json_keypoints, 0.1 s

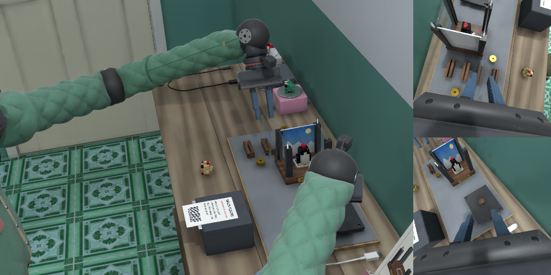R 842 -37 910, 21 59 -78, 94 -33 0, 40. L 781 361 895, 1 -47 -88, -100 -2 0, 24. Camera 518 -1003 1732, 6 84 -54, 99 -14 -9
{"right": {"points": [816.4, -107.7, 1003.3, 813.6, -26.5, 910.0, 870.3, -46.5, 910.2]}, "left": {"points": [780.5, 417.3, 1000.6, 759.4, 360.4, 894.8, 803.4, 361.1, 894.8]}}

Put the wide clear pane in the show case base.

{"right": {"points": [816.5, -107.7, 1003.2, 813.6, -26.5, 909.9, 870.4, -46.5, 910.2]}, "left": {"points": [781.0, 407.3, 981.7, 759.9, 350.3, 875.9, 803.9, 351.0, 876.0]}}
